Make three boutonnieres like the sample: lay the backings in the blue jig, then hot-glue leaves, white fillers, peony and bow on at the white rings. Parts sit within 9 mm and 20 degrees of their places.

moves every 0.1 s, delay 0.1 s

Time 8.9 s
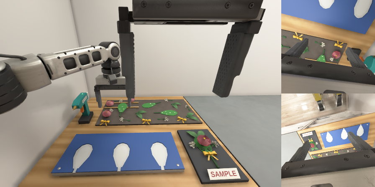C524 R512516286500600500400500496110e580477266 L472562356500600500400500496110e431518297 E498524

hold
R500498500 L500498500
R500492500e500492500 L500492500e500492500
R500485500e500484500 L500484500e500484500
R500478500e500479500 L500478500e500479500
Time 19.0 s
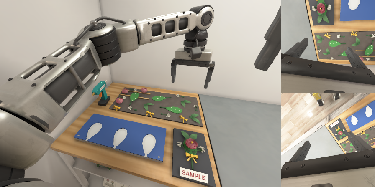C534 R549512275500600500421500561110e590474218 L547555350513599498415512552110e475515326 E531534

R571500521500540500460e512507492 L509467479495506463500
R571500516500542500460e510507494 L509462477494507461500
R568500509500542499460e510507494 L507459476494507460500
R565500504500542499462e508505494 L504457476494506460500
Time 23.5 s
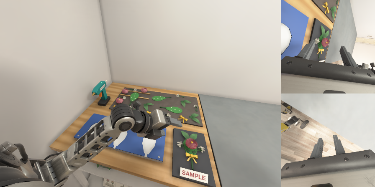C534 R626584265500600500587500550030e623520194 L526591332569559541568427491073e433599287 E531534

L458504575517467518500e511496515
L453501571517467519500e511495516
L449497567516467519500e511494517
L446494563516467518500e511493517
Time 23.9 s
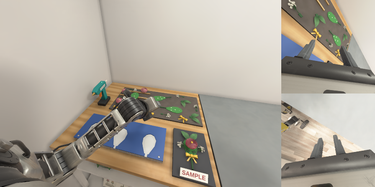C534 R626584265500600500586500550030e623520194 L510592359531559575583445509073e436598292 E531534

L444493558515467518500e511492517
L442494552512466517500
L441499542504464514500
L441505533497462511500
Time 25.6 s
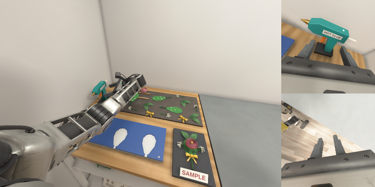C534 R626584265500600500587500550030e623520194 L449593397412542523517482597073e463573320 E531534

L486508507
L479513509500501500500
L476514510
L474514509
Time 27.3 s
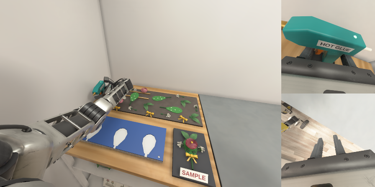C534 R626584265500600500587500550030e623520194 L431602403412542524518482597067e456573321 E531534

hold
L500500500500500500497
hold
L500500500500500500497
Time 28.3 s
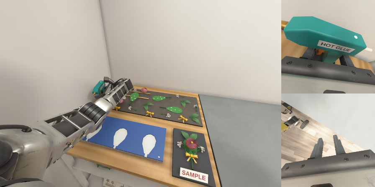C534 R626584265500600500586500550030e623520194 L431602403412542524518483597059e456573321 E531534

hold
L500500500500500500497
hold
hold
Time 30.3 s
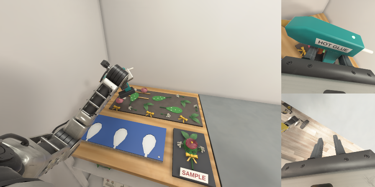C534 R626584265500600500586500550030e623520194 L476573385495556583587461531053e436589305 E531534

L560491447501539487500e490511481
L557492441501539488500e490510480
L554494436501539488500e489510479
L550494432501539487500e489509479
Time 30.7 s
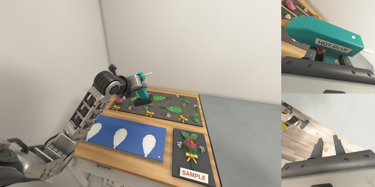C534 R626584265500600500586500550030e623520194 L504570360556549567579445475053e431595294 E531534

L546496427501540487500e489508480
L541497423501540487500e489506481
L534501422495536488500e493505484
L527506422485530491500e500507486
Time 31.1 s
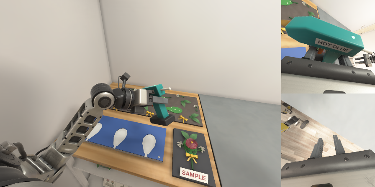C534 R626584265500600499586500550030e623520194 L523569329590536525543435438053e427597287 E531534

L521510423476525495500e506509485
L517513424468521499500e509511483
L513514425464519501500e510511479
L511514427464519502500e510512475
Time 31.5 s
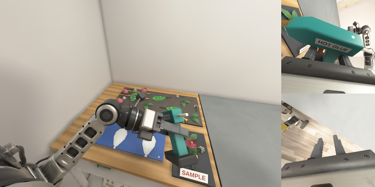C534 R626584265500600500587500550030e623520194 L531574296593530480519412456053e430602279 E531534

L508511439469516502500e508509475
L505507458478511502500e506506481
L503504476487506501500e503504489
L501501490494503500500e502502496
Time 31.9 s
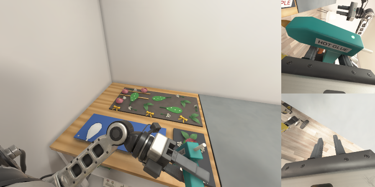C534 R626584265500600500586500550030e623520194 L534578274586519452515402488053e432605271 E531534

L500500498
hold
hold
B500500502
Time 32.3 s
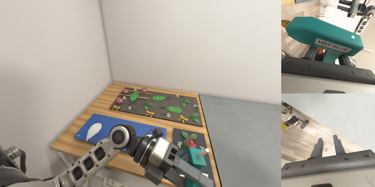C534 R626584265500600500586500550030e623520194 L534578273585517450515401491053e432605271 E531534

B500500507
B500500514
B500500523
B500500531
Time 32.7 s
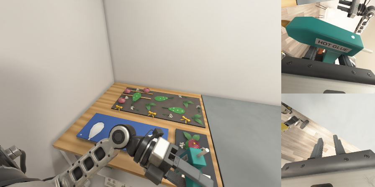C534 R626584265500600500587500550030e622520193 L534578273585517451515401491053e433605271 E531534

R500500501 B500500538
B500500545
B500500552
B500500558
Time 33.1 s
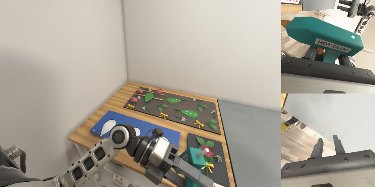C534 R626584265500600500586500550030e622520192 L534578273585517451515401491053e433605272 E531534

B500500564
R499500501 B500500569
B500500573
B500500577
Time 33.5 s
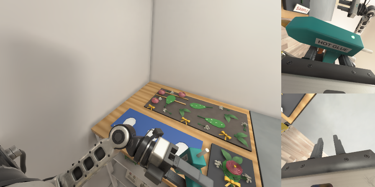C534 R626584266500600499586500550030e622520191 L534578273585517451515401491053e434605272 E531534

B500500580
L499500500 B500500583
B500500584
B500500585
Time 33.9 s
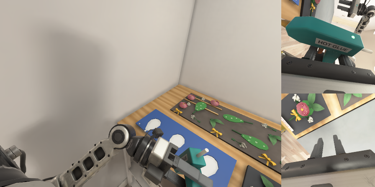C534 R626584266500600499587500550030e623520194 L534578273585517451515401491053e432604270 E531534

L500499500 B500500585
B500500585
B500500583
B500500581
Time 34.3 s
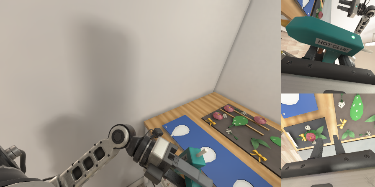C534 R626584266500600499586500550030e622520190 L534578273585517451515401491053e434604272 E531534

B500500578
B500500574
B500500570
B500500565
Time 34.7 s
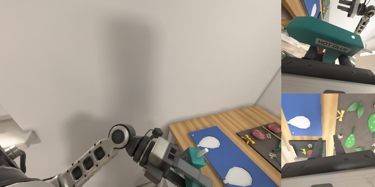C534 R626584266500600499587500550030e622520191 L534578273585517451515401491053e433604272 E531534

B500500559
B500500553
B500500547
R501500499 B500500540
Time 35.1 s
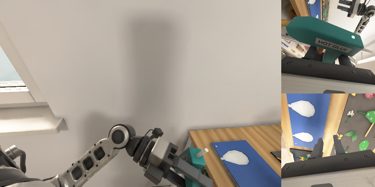C534 R626584266500600499587500550030e623520194 L534578273585517451515401491053e432604270 E531534

B500500533
L501499499 B500500525
R500499499 B500500517
B500500509
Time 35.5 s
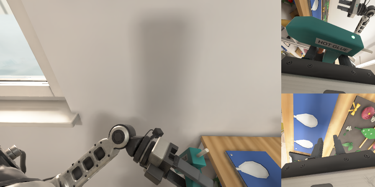C534 R626584265500600499586500550030e622520193 L534578273585517451515401491053e433604271 E531534

R500500499
L500500500
hold
hold
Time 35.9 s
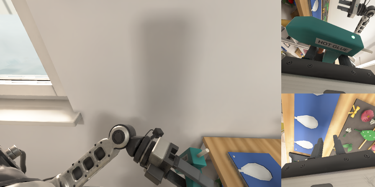C534 R626584265500600500586500550030e623520194 L534578273585517451515401491053e432605271 E531534

hold
R500502500 L500502500
R500509500e500509500 L500509500e500509500
R500518500e500518500 L500517500e500518501
R500523500e500523500 L500522500e500523500
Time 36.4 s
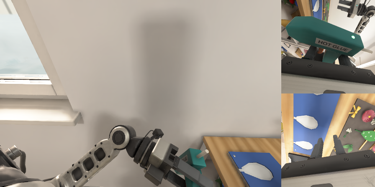C534 R626585265500600500587500550030e623520194 L534578273585517451515402491053e432604270 E531534

R500522500e500522500 L500521500e500522500
R500517500e500520500 L500517500e501520501
R500509500 L500509500e501513502
hold
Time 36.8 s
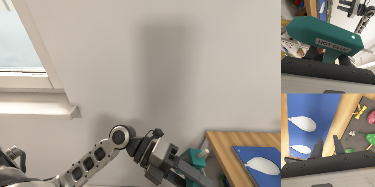C534 R626584265500600500586500550030e623520194 L534578273585517451515401491053e432604270 E531534

hold
hold
hold
hold
E491501
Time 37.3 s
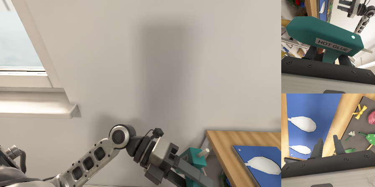C534 R626584265500600500587500550030e623520194 L534578273585517451515401491053e432604271 E531534

E469503
E438505
E405508
E377510
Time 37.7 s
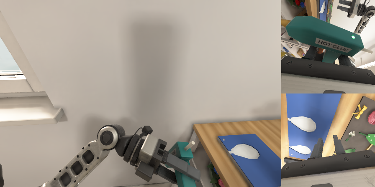C535 R615584290500600500574500567030e627520220 L524577279594517469516401495053e425604256 E519535

E357511
E346512
E346512
E357511
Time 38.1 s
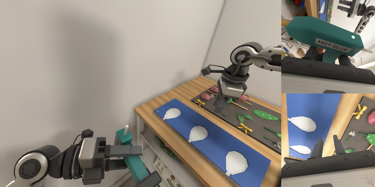C538 R557583346500600500521500598030e608519296 L490576284594517530516401505053e423603207 E483538

E378510
E407507
E441505
hold
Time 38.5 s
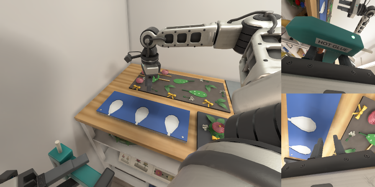C540 R499582359500600500476500597030e567518336 L467575274571517568512401512053e440602175 E457540

hold
hold
hold
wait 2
R508501507501501498500
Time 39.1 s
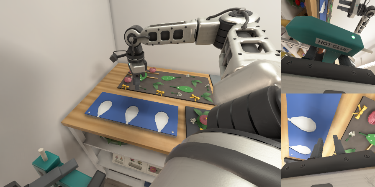C540 R494582359500600500472500596030e563518339 L465575272568517571512401512053e442602173 E454540

R517502515501501496500
R531503528502502493500
R543504538503503490500
R550505543503504488500
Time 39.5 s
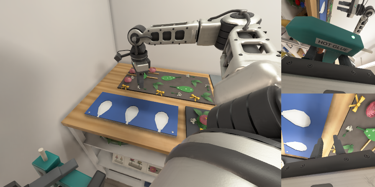C540 R503583368508600502474500597030e565520338 L465575272568517571512401512053e442602173 E454540

R552505545503504488494
R552505545503504488500
R552505545503504487500
R552504545502504487500
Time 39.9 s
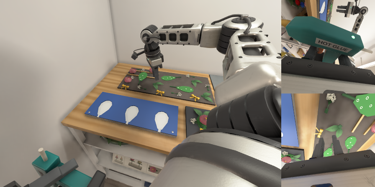C540 R522584385523597505479500598024e566522338 L465575272568517571512401512053e442602173 E454540

R552504546502503487500
R551504545503503487500
R547503542503503488500
R536502532502502491500e476512509
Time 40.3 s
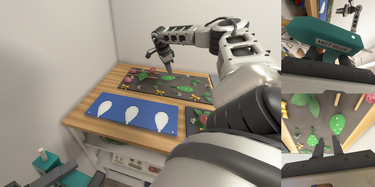C540 R547586406543590506486501599024e557524342 L465575272568517571512401512053e442602173 E454540

R523501521502501494500e483513507
R511501511
R503500504501500499500
hold
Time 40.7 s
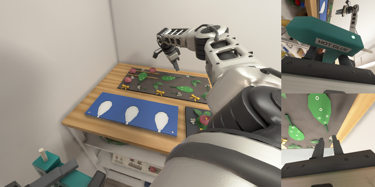C540 R555587414549587506487500599024e552528343 L465576272568517571512401512053e442602173 E454540

hold
hold
hold
R508502500
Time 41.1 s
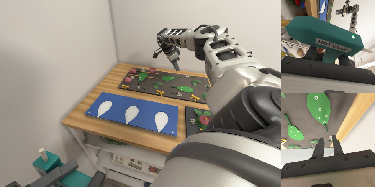C540 R555587414549587506487500599024e552528343 L465576272568517571512401512053e442602173 E454540

R516506500
R520516500500501499500
R518524500
R511527501
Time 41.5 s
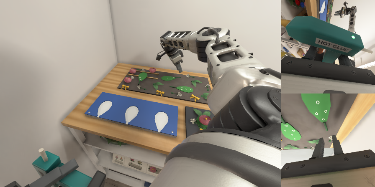C540 R561592414550586506488500599024e554529343 L465576272568517571512401512053e442602173 E454540

R504525500
R500518500
R500511500
hold
